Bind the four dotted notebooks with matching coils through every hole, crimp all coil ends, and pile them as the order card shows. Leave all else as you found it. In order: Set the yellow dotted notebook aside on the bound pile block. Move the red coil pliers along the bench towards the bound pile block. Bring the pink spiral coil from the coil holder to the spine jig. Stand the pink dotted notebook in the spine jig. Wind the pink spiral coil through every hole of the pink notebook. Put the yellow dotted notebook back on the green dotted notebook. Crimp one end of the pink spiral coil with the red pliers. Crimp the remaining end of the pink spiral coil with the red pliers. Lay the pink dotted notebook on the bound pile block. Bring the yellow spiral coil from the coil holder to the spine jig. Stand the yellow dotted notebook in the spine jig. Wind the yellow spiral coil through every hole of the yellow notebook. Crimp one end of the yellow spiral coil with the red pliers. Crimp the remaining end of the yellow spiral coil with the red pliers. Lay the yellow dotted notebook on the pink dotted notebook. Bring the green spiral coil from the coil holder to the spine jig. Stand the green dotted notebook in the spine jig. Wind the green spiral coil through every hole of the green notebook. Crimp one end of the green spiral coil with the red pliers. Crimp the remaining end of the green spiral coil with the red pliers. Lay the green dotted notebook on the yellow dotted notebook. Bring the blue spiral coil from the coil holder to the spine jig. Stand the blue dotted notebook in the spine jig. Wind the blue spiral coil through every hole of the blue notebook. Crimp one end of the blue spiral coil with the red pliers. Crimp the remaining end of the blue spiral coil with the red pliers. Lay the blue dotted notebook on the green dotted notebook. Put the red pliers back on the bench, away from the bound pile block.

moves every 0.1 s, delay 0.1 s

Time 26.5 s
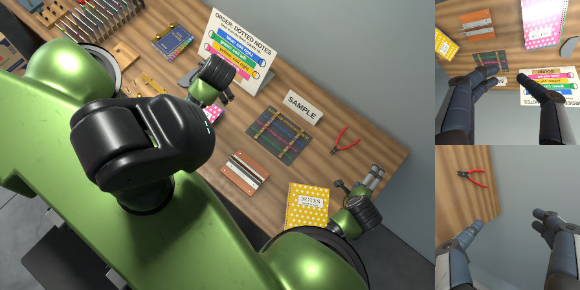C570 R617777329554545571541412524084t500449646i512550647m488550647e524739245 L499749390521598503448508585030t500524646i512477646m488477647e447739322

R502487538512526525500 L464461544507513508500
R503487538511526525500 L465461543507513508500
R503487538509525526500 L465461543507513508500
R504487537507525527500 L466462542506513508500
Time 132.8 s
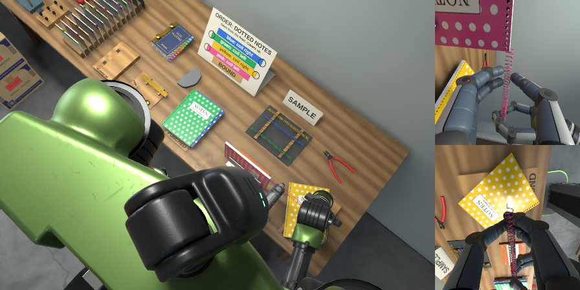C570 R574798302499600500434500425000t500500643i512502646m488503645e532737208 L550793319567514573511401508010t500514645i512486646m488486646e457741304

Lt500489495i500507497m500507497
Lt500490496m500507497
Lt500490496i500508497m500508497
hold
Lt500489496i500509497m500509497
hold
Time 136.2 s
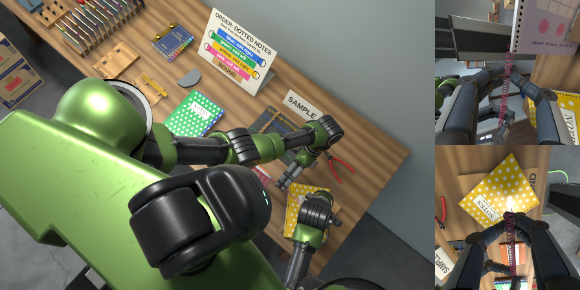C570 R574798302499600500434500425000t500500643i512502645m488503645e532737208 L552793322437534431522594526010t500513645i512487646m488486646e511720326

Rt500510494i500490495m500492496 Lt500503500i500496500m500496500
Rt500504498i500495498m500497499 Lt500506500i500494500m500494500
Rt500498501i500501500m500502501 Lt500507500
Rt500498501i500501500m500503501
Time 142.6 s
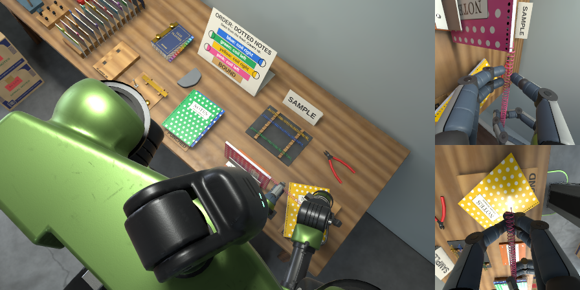C570 R574798301499600500434500425000t500501642i512501645m488503645e532737208 L550793320550563559543423546008t500513645i512488646m488488646e441739310

L503495503466500530500
L503496503466500530500
L504496503466499530500t500494498i500503499
L504497503466500530500m500504499
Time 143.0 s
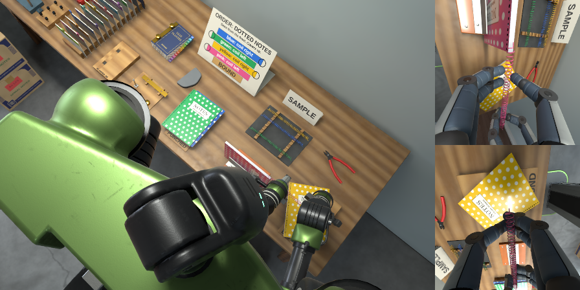C570 R574798301499600500434500425000t500501642i512501645m488503645e532737208 L550792321521594528563465570009t500513645i512487646m488488646e442740306

L504498504466500530500t500494498
L504499504466500530500i500504498
L504500504465500530500m500505498
L504501503465500530500
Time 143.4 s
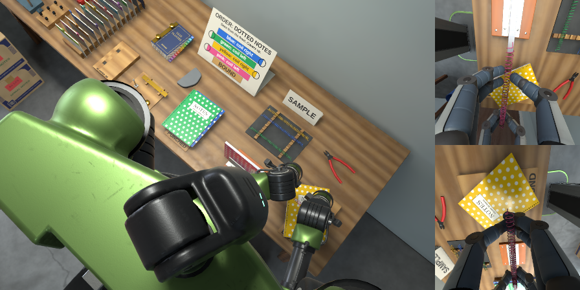C570 R574798302499600500434500425000t500501642i512501645m488503645e532737208 L551792321487599489565517574008t500512645i512487646m488487646e461741304

L504501504465500530500
L503502504466500530500
L503503504466500530500t500494498i500505498m500506498
L502503503467500529500
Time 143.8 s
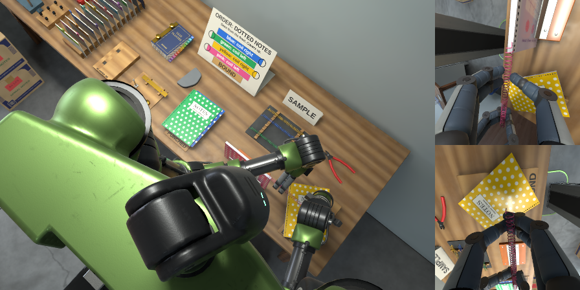C570 R574798302499600500434500425000t500501642i512501645m488503645e532737208 L551793322456576453551565557008t500512645i512487646m488487646e485736312

L501502502471500526500i500506498
L500502501476500522500
L500502501479500519500
L499501500486499513500
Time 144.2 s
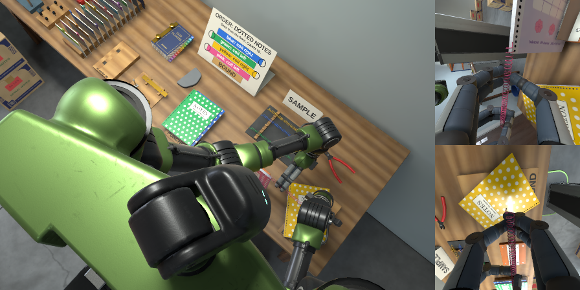C570 R574798302499600500434500425000t500501642i512501645m488503645e532737208 L552793322439543434529590532008t500512645i512487646m488487646e505725323

L498500500t500496498i500504499m500505498
L497500499498500502500t500498499i500501499m500502499
Lt500501500i500499500m500499500
Lt500502500i500498500m500498500
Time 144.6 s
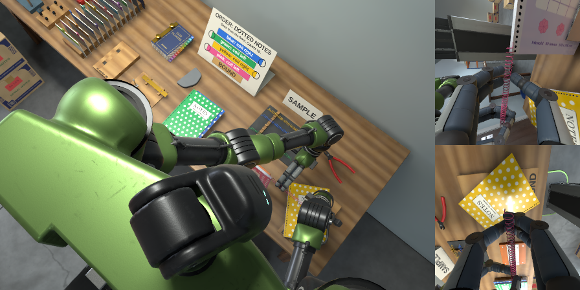C570 R574798301499600500434500425000t500501642i512501645m488503645e532737208 L552792322436534431523594526010t500513645i512487646m488487646e510721326

Rt500515491i500486492m500487493 Lt500503500i500497500m500497500
Rt500509495i500491495m500493496 Lt500504500i500495500m500496500
Rt500503498i500496498m500498499 L499500500t500507500i500494500m500494500
Rt500501499i500497498m500499499
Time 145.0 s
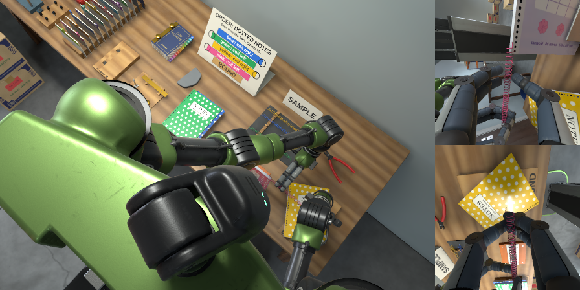C570 R574798302499600500434500425000t500500642i512502646m488504645e532737208 L552793322436535431523594526018t500518645i512482646m488483646e511721326

Rt500510494i500490495m500491496
Rt500518489i500484491m500485492
Ri500483491 L498500499501500499500m500499500
L499499499506500494500
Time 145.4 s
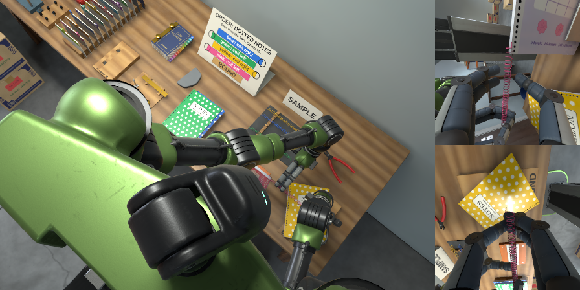C570 R574798302499600500434500425000t500501642i512502645m488503645e532737208 L552793322436535431523594526025t500522645i512480646m488480646e510721326

Rm500486493 L498498499512500489500
L498496498518500484500
L496495497522499480500
L496495496527500475500
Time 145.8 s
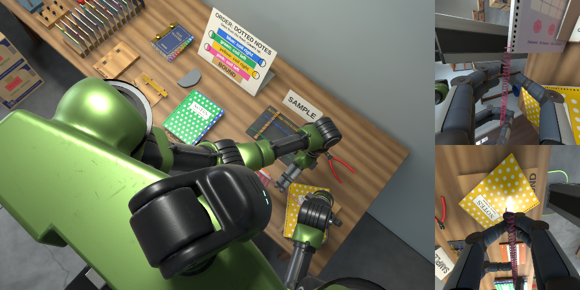C570 R574798302499600500434500425000t500501642i512501645m488503645e532737208 L552793322443556439537583542025t500522645i512480646m488479646e497730319

L496494496531500472500
L496494496533500470500
L496495495533500469500
L495496495533500469500
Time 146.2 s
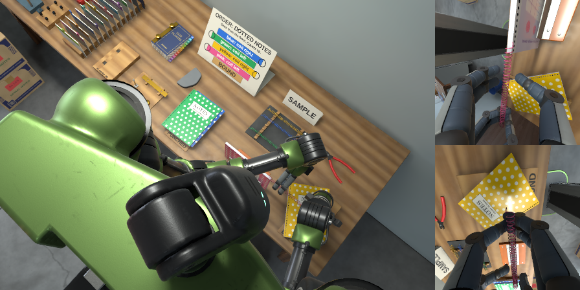C570 R574798301499600500434500425000t500501642i512501645m488503645e532737208 L551792322468589466559546566025t500522645i512480646m488479646e475739308

L495497495534500469500
L495497495534500469500
L495498495534500469500
L495499495533500469500
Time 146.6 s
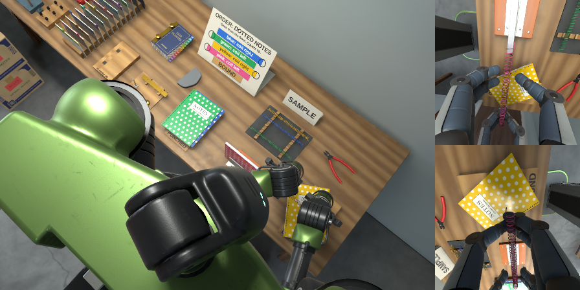C570 R574798302499600500434500425000t500501642i512501645m488503645e532737208 L551792321502600505566495575025t500522645i512480646m488479646e452741304

L495501495533500469500
L496502495534500469500
L497503495534501469500
L498503495534501469500
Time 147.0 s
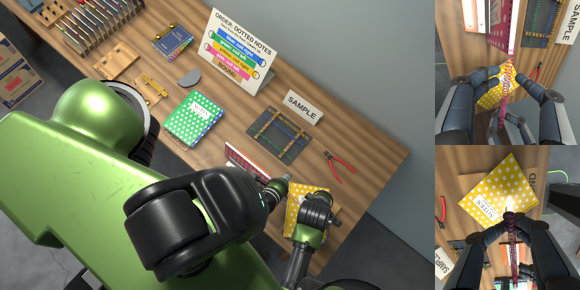C570 R574798302499600500434500425000t500501642i512501645m488503645e532737208 L550792320534584542555446563025t500522645i512480646m488479646e439739309

L499503496534501469500
L499503496534500469500
L499503496533501469500
L499503496531501471500
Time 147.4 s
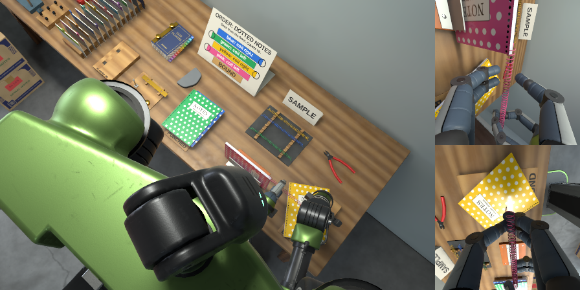C570 R574798302499600500434500425000t500501642i512501645m488503645e532737208 L550793320558545568530411534025t500522645i512480646m488479646e446740309

L500503496527501475500
L500502497518501484500
hold
hold
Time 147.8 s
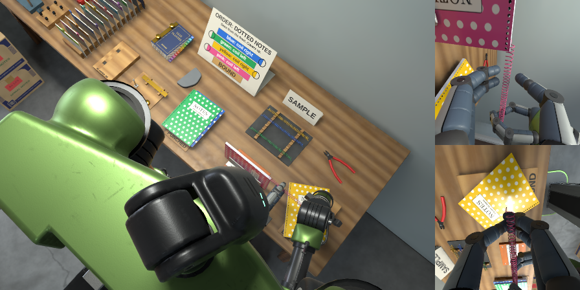C570 R574798301499600500434500425000t500501642i512501645m488503645e532737208 L550793319566514574509401510025t500522645i512480646m488479646e458741303

hold
hold
hold
hold
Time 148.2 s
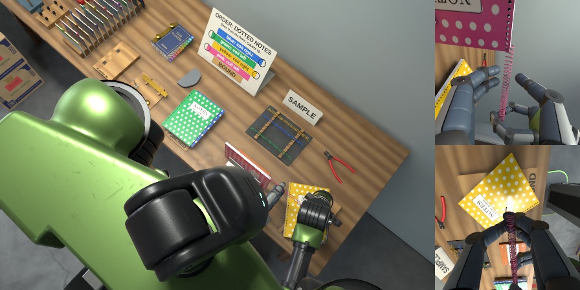C570 R574798302499600500434500425000t500501642i512501645m488503645e532737208 L550793319566514574509401510025t500522645i512480646m488479646e459741303

hold
hold
hold
L499500499501501501500
L499500499502501502500t500497500i500503500m500504500
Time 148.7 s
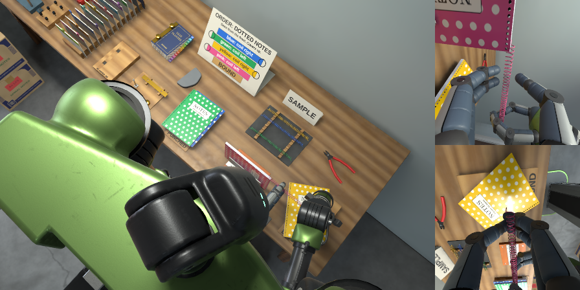C570 R574798302499600500434500425000t500501642i512501645m488503645e532737208 L550793319566514574509401510025t500522645i512480646m488479646e458741303

Lt500496500i500504500
Lt500496500m500505500
Lt500496500i500504500m500505500
Lt500496500i500504500m500505500
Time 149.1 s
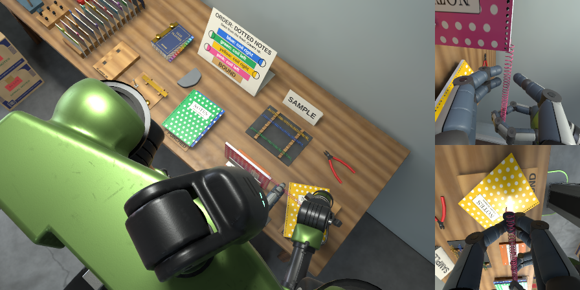C570 R574798302499600500434500425000t500501642i512501645m488503645e532737208 L550793319566514574511401509017t500518645i512483646m488484646e458741303

Lt500496500i500504500m500504500
Lt500499500i500500501m500501500
Lt500495498i500503499m500504499
Lt500490496i500507497m500508497
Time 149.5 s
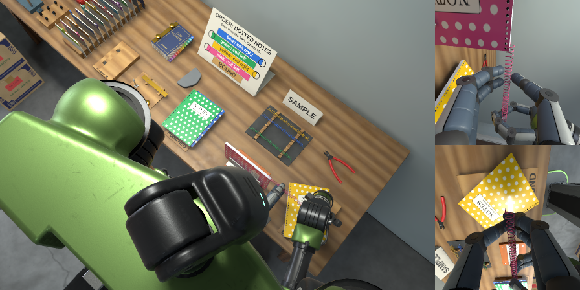C570 R574798302499600500434500425000t500501642i512501645m488503645e532737208 L550793319566514574511401509011t500514645i512486647m488487647e458741303

Lt500488495i500510496m500510496
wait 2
Rt500514492i500486493m500488494 Lt500491496i500508497
Rt500507496i500492496m500493497
Rt500501499i500497498m500498499
Rt500496502i500501501m500503501
Ri500501501m500503501
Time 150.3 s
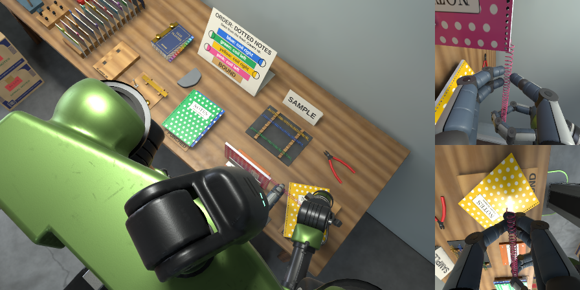C570 R574798302499600500434500425000t500499643i512503646m488505645e532737208 L550793319566514574511401509007t500512644i512487646m488488646e458741303

Rt500497501
hold
Ri500501500 L499499500495500505500
L500498501486500513500
Rt500498501 L500496501477499521500
L500494501471499527500
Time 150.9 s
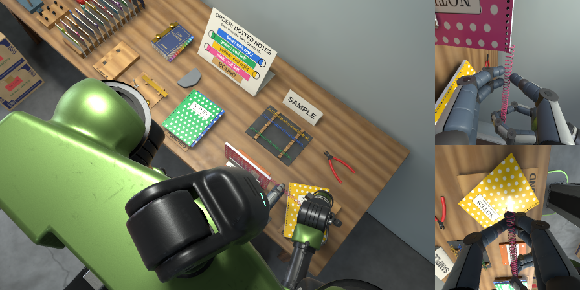C570 R574798301499600500434500425000t500498643i512503646m488506646e532737208 L550793320564525573519403517007t500512644i512488646m488488646e451740307

Rt500497500 L500494501468499530500
Rt500499500i500500499m500500499 L501494502467500531500
Rt500508496i500493496m500493497 L502494502467500530500
Rt500517491i500486493m500486493 L503494502467500530500
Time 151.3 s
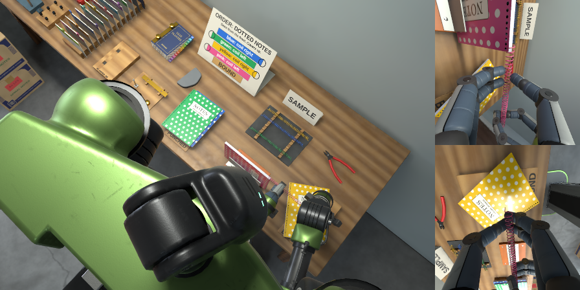C570 R574798302499600500434500425000t500497642i512503646m488506645e532737208 L550793320546569556548428549007t500512644i512488646m488488646e440739310

Rt500519489i500484491m500485492 L504495502466499530500
Rt500517490i500484492 L504496502466500530500
Ri500485492m500486493 L505497503466500530500
L505498503466500531500
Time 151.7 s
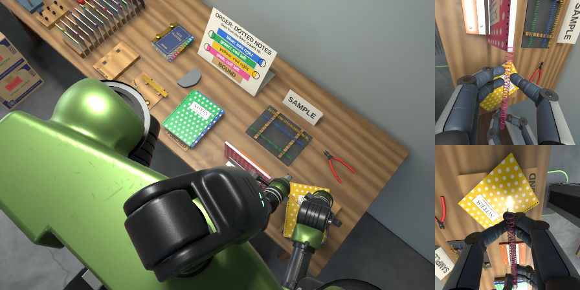C570 R574798302499600500434500425000t500501641i512501645m488503644e532737208 L550792321516596524565471570007t500512644i512488646m488488646e446740305

Rt500515491 L505499503466500531500
Rt500516491i500484492m500486493 L504500503466500531500
L503501503466500531500
L503502503466500531500m500510496
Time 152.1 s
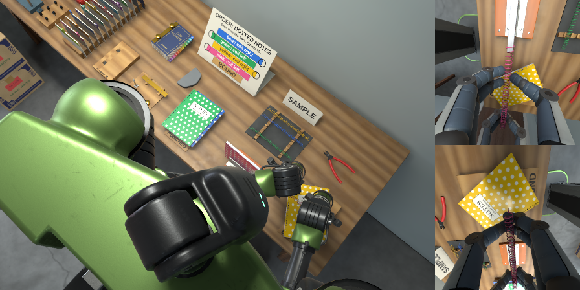C570 R574798302499600500434500425000t500501641i512501645m488503645e532737208 L551792321481597485565524572007t500512644i512488646m488488646e468740305

Rt500515491i500486492m500487493 L502502503466500531500
Rt500509495i500490495m500492496 L502502504466500531500
Rt500503498i500495498m500497499 L501503504468500529500
Rt500497501i500501500m500502501 L501502503472500525500
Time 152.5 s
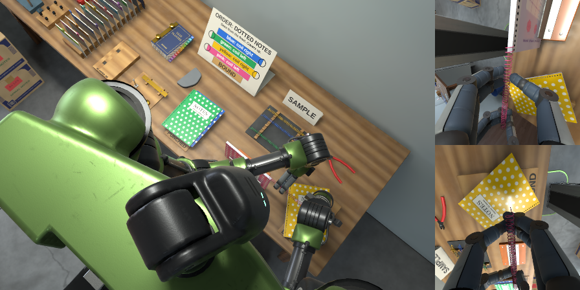C570 R574798302499600500434500425000t500501642i512501645m488504645e532737208 L552793321450571451548570553007t500512644i512487646m488488646e492733315

Rt500496502i500502501m500502501 L500502501476499521500
Rt500496501 L500502500479499519500
Ri500501500m500501500 L498501500485499513500
Rm500501500 L498500500492500507500t500492497m500509496
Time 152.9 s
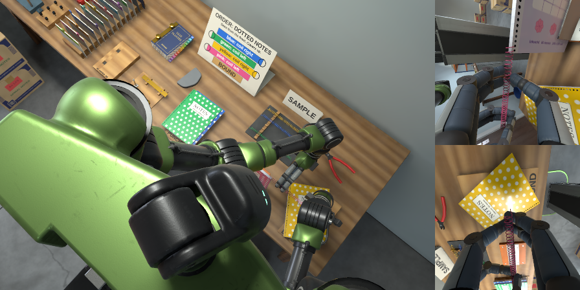C570 R574798302499600500434500425000t500498643i512503646m488506646e532737208 L552793322436540434527592529007t500512644i512488646m488488646e510722325

Ri500501500 Lt500496499i500503499m500504499
Lt500501500i500499500m500499500
Lt500502500i500498500m500498500
Rt500497501i500502501 L498500499t500503500i500497500m500497500
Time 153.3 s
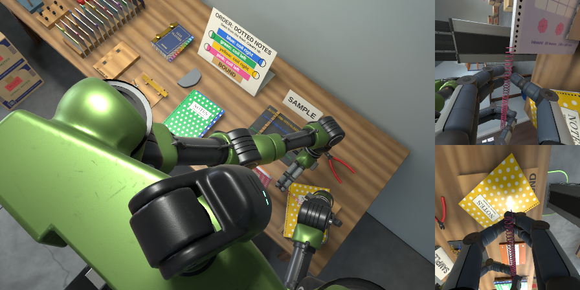C570 R574798301499600500434500425000t500497642i512503646m488506646e532737208 L552792322435534432524594525010t500514644i512487646m488487646e511720326

Lt500503500i500496500m500496500
Lt500506500i500494500m500494500
Lm500494500
Ri500502500m500499500 Lt500504501
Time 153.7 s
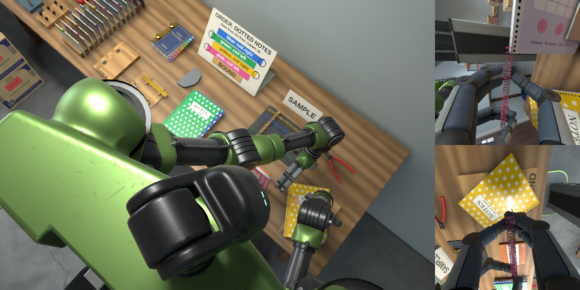C570 R574798302499600500434500425000t500496643i512503646m488507646e532737208 L552793322435534432524594525019t500518644i512482646m488483646e511720326

Lt500502501i500498501
Lt500502501
hold
hold
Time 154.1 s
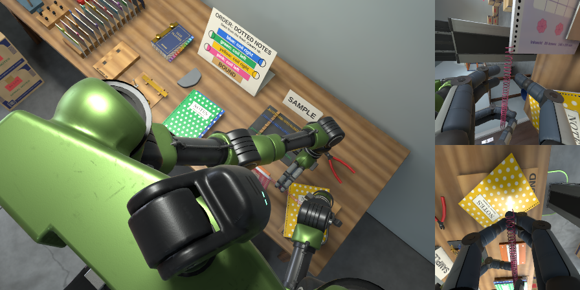C570 R574798302499600500434500425000t500495643i512505646m488506646e532737208 L552793322435534432524594525025t500522645i512479647m488479646e511720326

Rt500501499i500498499m500498499
Rt500510495i500491496m500491496
Rt500518489i500485492m500484492 L498499500
Rt500514492i500487494m500487494
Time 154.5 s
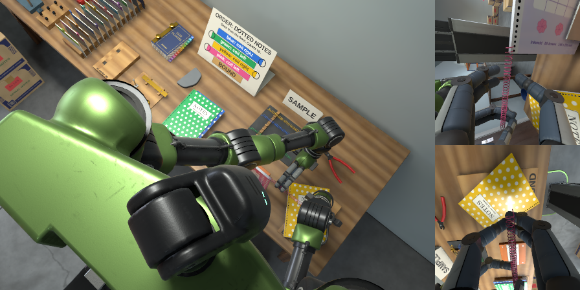C570 R574798302499600500434500425000t500497642i512504646m488504645e532737208 L552793322435534432524594525026t500522645i512479647m488479646e511720326

Rt500507496i500493497m500494497
Rt500499501i500499500m500499500
Rt500495502i500502501m500503501
Ri500502501
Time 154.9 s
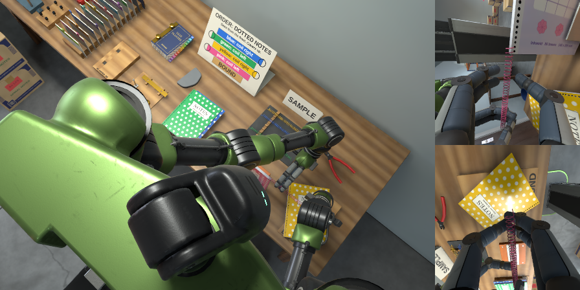C570 R574798302499600500434500425000t500497642i512504646m488504646e532737208 L552793322435534432524594525026t500522645i512479647m488479646e511721326

hold
Rt500497501i500502501 L499499499502500498500
Rt500490502i500510501m500508501 L498498499508500493500
R499496500t500480502i500517501m500516501 L498496498514500487500
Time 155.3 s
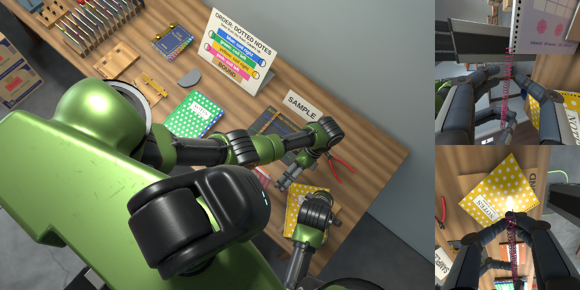C570 R574798302499600500434500425000t500492643i512507647m488507646e532737208 L552793322436538433526593527026t500522645i512479647m488479646e509722324

R498487499t500478502i500521501m500519501 L496494498521499481500
R498477499i500516500m500515500 L496493497525499476500
R498464499t500493500 L495493496530499472500
R499454500t500498500 L495492495534499468500
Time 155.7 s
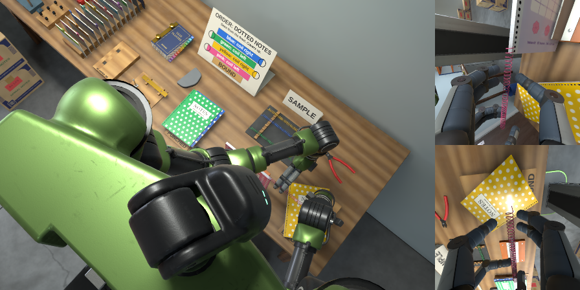C570 R574792301499600500434500425036t500472645i512526647m488525647e531737207 L551792322450569447546573551026t500522645i512479647m488479646e489734315

R499453500i500501500 L495492495536499466500
R499459500 L495492495537499465500
R499473500t500501500 L494493495538499465500
R499485500 L493494493538499464500
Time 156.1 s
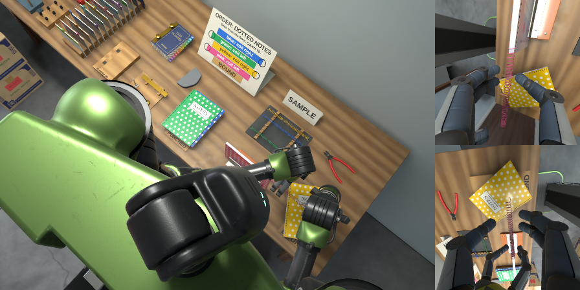C570 R574778301499600500434500425038t500472645i512527647m488526647e532737209 L551791321483597484565523573026t500522645i512479647m488479646e463740305

Ri500499499 L491496492538500464500
L490497490538501464500
L490500488539501465500
L491501487539502465500
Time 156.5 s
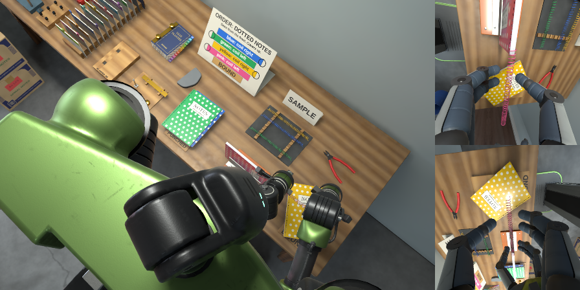C570 R574776301499600500434500425036t500472645i512526646m488526647e532738209 L548789319522593528561464570026t500522645i512479647m488479646e440739307

L492502488541503467500
L492501489542505470500
L494499490543507484500
L497497493543509501500
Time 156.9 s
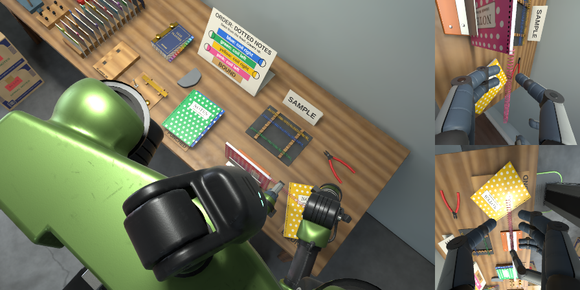C570 R574776302499600500434500425036t500472645i512526646m488526647e532738209 L546789317551558563544419539026t500522645i512479647m488479646e440739313

L499496497542508518500
L499495501541507528500
L499495503539505533500
L499495503539505535500
